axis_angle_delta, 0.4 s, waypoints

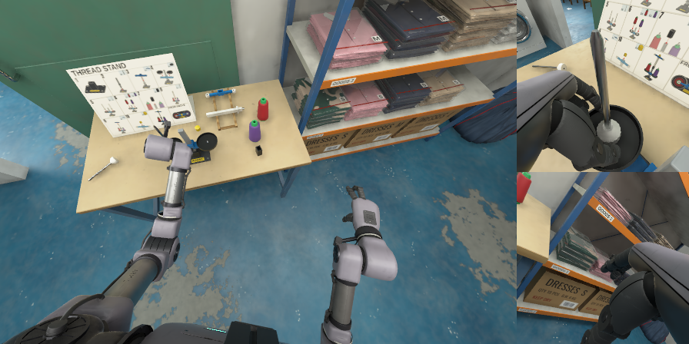R 408 -290 119, 42 -6 -90, 90 -5 43, 96, tips 15 -12 123, 26 105 124, 5 106 125, -11 40 66, -27 38 59. L 544 438 113, 47 -9 -88, 0 -99 10, 24, tips 15 -19 124, 23 -73 125, 5 -43 74, -11 -40 66, -27 -38 59. Base. Head 9 67. Camera 218 9 739, 39 6 -92, 16 -99 0

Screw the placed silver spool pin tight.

right position: 0.0 0.1 0.0; rotation: 0.82 0.08 0.56 0.2; thumb: 0.0 0.0 0.1; index: 0.0 0.0 0.0; middle: 0.0 0.0 0.0; ring: 0.0 0.0 -0.1; little: 0.0 0.0 0.0
left position: 0.2 -0.4 -0.2; rotation: 0.01 0.04 1.00 36.0; gripper: 1.8; thumb: 0.0 -0.5 0.0; index: 0.0 0.4 0.0; middle: 0.0 0.0 0.0; ring: 0.0 0.0 0.0; little: 0.0 0.0 0.0
base: 0.0 0.0 0.0
